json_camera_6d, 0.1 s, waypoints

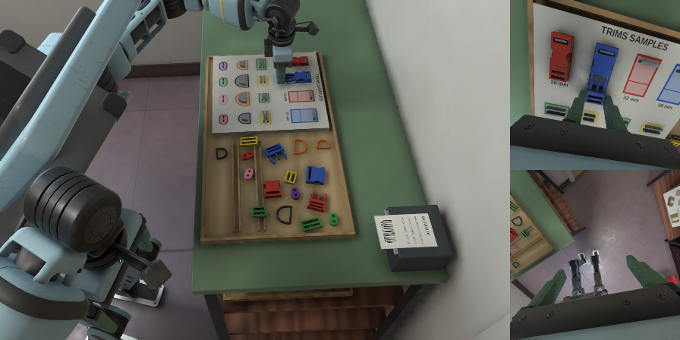R -179 158 621, 2 57 82, -27 79 -55, 110. L 71 -265 1234, 2 57 82, 5 82 -57, 32. Base. Camera 907, -2 -57 -82
{"right": {"position": [-0.179, 0.158, 0.621], "rotation": [0.961, 0.214, -0.172, -0.274, 0.792, -0.545], "gripper": 0.110}, "left": {"position": [0.071, -0.265, 1.234], "rotation": [0.999, -0.053, 0.007, 0.047, 0.821, -0.570], "gripper": 0.032}, "base": [0.000, 0.000, 0.000]}

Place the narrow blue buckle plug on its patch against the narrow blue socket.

{"right": {"position": [-0.179, 0.158, 0.621], "rotation": [0.961, 0.214, -0.172, -0.274, 0.792, -0.545], "gripper": 0.110}, "left": {"position": [0.091, -0.266, 1.234], "rotation": [0.999, -0.044, 0.010, 0.042, 0.818, -0.574], "gripper": 0.000}, "base": [0.000, 0.000, -0.001]}
